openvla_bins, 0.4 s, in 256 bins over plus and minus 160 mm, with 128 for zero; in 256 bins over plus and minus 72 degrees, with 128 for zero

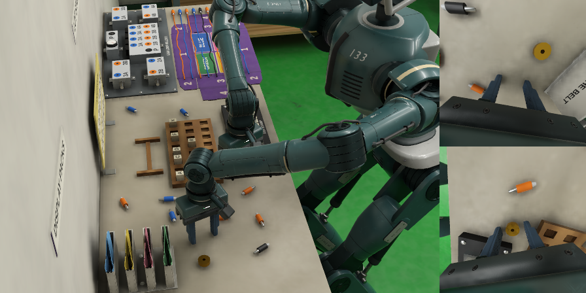R 55 58 1640, 2 78 63, -79 40 -46, 46. L -39 204 1460, 1 78 62, -88 30 -36, 46. Base. Camera 1083, -2 -78 -62

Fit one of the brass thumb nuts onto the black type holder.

128 128 128 128 128 128 14 128 127 127 128 128 128 106 128 128 128
